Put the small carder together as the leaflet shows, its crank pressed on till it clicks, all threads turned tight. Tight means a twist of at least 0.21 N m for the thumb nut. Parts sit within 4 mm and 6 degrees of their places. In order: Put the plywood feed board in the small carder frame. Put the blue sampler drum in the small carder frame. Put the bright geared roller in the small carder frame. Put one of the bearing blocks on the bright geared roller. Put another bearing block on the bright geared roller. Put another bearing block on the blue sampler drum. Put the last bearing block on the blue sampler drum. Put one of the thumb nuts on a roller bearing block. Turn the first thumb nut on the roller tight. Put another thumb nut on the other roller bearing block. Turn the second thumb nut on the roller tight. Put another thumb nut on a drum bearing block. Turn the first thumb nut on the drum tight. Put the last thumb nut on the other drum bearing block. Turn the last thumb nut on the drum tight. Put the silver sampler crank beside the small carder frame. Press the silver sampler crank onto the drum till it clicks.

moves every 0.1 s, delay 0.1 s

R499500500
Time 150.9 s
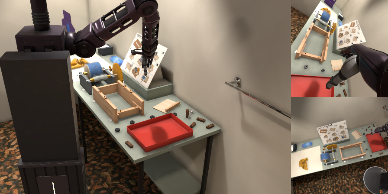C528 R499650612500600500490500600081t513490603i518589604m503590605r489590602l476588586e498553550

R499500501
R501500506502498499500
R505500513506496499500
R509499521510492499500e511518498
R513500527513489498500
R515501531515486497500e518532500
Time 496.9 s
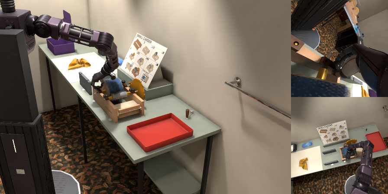C528 R424708680492594533403500476022t513522605i520556605m505556605r492534555l482533550e445618629

Rt504535484i497483494m499485493r500500497
R497499500500515500500i497482494m499484493l501500498
R496499500501536500500r500500498
R495498500501545500500r500500498l501501498
R496498501501540500500t507534484r500500498l500500498
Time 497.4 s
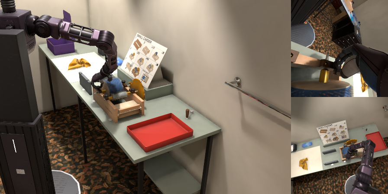C528 R424708680504594534401500513019t507523604i520553605m504555605r492534552l483533547e446613626

R497498503500534500500t512535484i497486495r500500498l500500498
R498498504500531500500
R498498502500527500500t516535483i497485494r500500498l500501498
R497499501500522499500
R497499500500520499500
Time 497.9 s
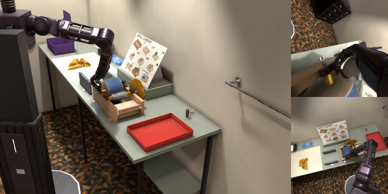C528 R424708681520594528419500558016t504525604i520554605m504552604r492533549l482534544e446612620

R496499498500519500500t518534483i497483493m500489494r499501499l500501499
R496498497500520500500t512531485i498485494m500490495
R496498497500521500500e481532460
R495499497501531499500e463552448
R496498498501543499500t516527487i497485494r500501499l500501500e440573444
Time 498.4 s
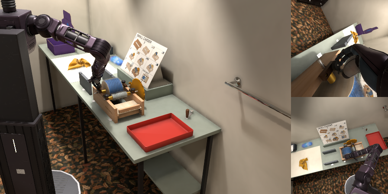C528 R424708681528594519444500583008t499531600i521553604m504550603r491534548l482535543e439626603

R497499497500539499500t517528487i496483494m500487494
R497499497500521500500t515520491
hold
hold
hold
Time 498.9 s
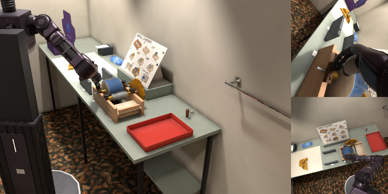C528 R424708681533594508476500597000t500541598i521552605m504550603r491535547l482535543e424642593

R497497496t514516492i496484494m501488494r500501500
R497493496t511508498i497489497m501492497r500500501l500499502
R496489496t508495503i498496499m501499500r500499503l501497503
R496486496t506487505i499500500m499502501r500499505l501498506
R497491496t505484506m500502501r500499504l500499503
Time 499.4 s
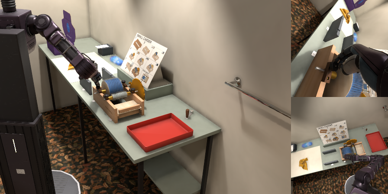C528 R424705681533594508476500597001t508538601i520552605m505551604r492534550l482533546e425640593

Rt505488504m500502501l500500502
R500500502r500500502l500500502
hold
Rr500500502
hold
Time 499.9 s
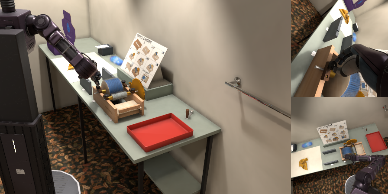C528 R424704680533594508476500597013t512527605i520552605m505552605r492534554l482533549e425640592

Rt500494500i500506500m500506500r500500501
R499499501t500486500i500514500m500514500
R499497501500501500500
R499493501500501501500m500509500
R500487502499502503500t500496500
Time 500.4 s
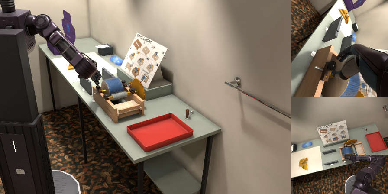C528 R424703680533594508477500597039t512514605i520565605m505566605r492534555l482533550e425639592

R503477505498505508500
R508468508498508512500
R516463510498510515500
R525462510497511517500e523466510
R535467509498511516500e514477506
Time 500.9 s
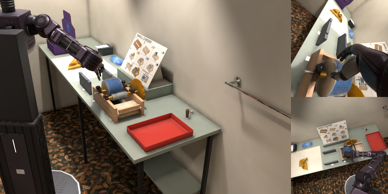C528 R429688683513599501490500600042t512512605i520566605m505567605r492534555l482533550e435627596

R543472507499509513500e504494503
R551480504500506508500e501502504
R557487501500503504500e502505509
R557499499e504503513
R552507498500500500500
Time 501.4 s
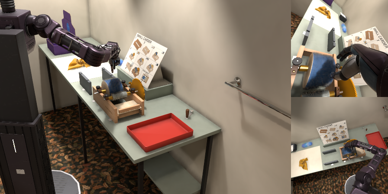C528 R455679685500600500499500600042t512512605i520566605m505567605r492534555l482533550e437626599

R537513498
R521514498
R508510499
hold
hold
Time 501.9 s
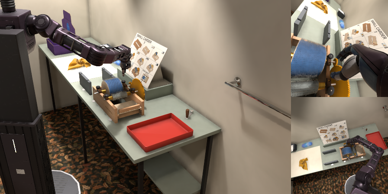C528 R466685684500600500499500600042t512512605i520566605m505567605r492534555l482533550e438627603

hold
B499498500
B497493500
R499500500 B493486500
B489479500
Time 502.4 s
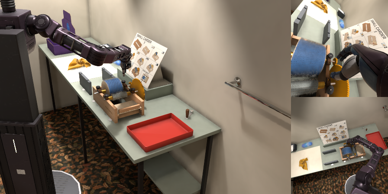C528 R468684683500600500499500600042t512512605i520566605m505567605r492534555l482533550e440627602

B486472500
B483465500
B480458500
B478454500
B475449500
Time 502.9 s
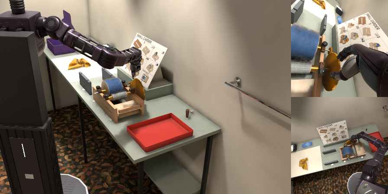C528 R486685672500600500499500600042t512512605i520566605m505567605r492534555l482533550e459627591

B473446500
B472444500
B472443500
B472442500
B472442500
